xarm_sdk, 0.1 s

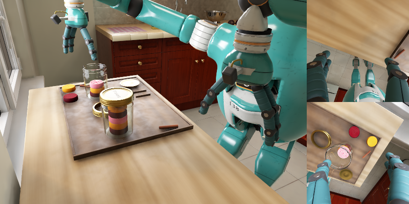R 485 -491 166, 0 0 -100, 13 -99 0, 126, tips 0 -75 146, 12 74 147, -12 74 146. L 462 91 130, 0 0 -100, 0 -100 0, 126, tips 0 75 145, 12 -74 147, -12 -74 147. Base. Camera 857 243 363, -64 -63 -45, -71 71 2
right.set_servo_cartesian([484.7, -490.9, 166.5, 179.7, -0.1, 7.4])
right.set_gripper_position(850)
right.move_thumb(0.0, -74.9, 145.6)
right.move_index(11.5, 74.0, 146.6)
right.move_middle(-11.5, 74.1, 146.3)
left.set_servo_cartesian([462.3, 91.4, 129.6, 180.0, 0.0, 0.0])
left.set_gripper_position(850)
left.move_thumb(0.0, 75.1, 145.4)
left.move_index(11.5, -74.0, 146.6)
left.move_middle(-11.5, -74.0, 146.6)
base.move(0.0, 0.0, 0.0)

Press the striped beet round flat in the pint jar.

right.set_servo_cartesian([491.9, -480.1, 172.5, 179.7, -0.1, 24.9])
right.move_thumb(0.0, -75.4, 145.5)
right.move_index(11.5, 73.9, 146.7)
right.move_middle(-11.5, 74.0, 146.4)
base.move(0.0, 0.1, 0.0)
